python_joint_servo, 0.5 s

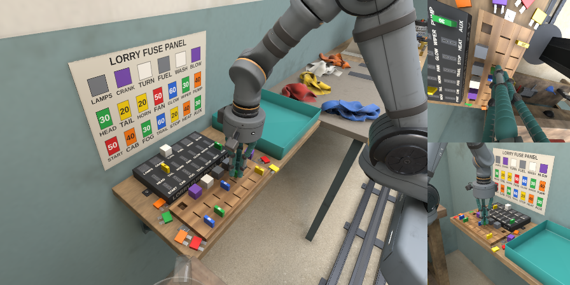R joints -7 -6 25 121 -10 40 32, 522 93 63, 1 1 -100, -49 -87 -1, 11. Torso joints 726. Base. Camera 265 519 542, 50 -62 -61, -76 -65 3
arm.servo_j([-0.119, -0.112, 0.429, 2.108, -0.166, 0.692, 0.551])
arm.gripper.move(0.011)
torso.move(0.726)
base.move(0.000, 0.000, 0.000)

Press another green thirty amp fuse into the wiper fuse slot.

arm.servo_j([-0.069, -0.087, 0.584, 1.568, -0.306, 1.153, 0.346])
arm.gripper.move(0.007)
